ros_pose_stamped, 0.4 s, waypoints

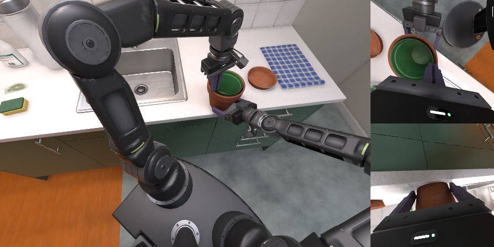R 488 163 931, 30 80 -53, -94 35 0, 103. L 441 210 1065, 5 -2 -100, -93 37 -6, 5. Camera 25 40 1562, 38 29 -88, 60 -80 0
right_pose: {position: {x: 0.4885, y: 0.1627, z: 0.9306}, orientation: {x: -0.497, y: 0.719, z: 0.278, w: 0.400}}
right_gripper: {position: 0.1030}
left_pose: {position: {x: 0.4412, y: 0.2103, z: 1.0647}, orientation: {x: -0.559, y: 0.829, z: -0.025, w: 0.016}}
left_gripper: {position: 0.0048}

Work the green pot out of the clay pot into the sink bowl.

right_pose: {position: {x: 0.4919, y: 0.1610, z: 0.9292}, orientation: {x: -0.494, y: 0.721, z: 0.275, w: 0.401}}
right_gripper: {position: 0.0900}
left_pose: {position: {x: 0.4451, y: 0.2085, z: 1.0716}, orientation: {x: -0.554, y: 0.832, z: -0.022, w: 0.013}}
left_gripper: {position: 0.0000}
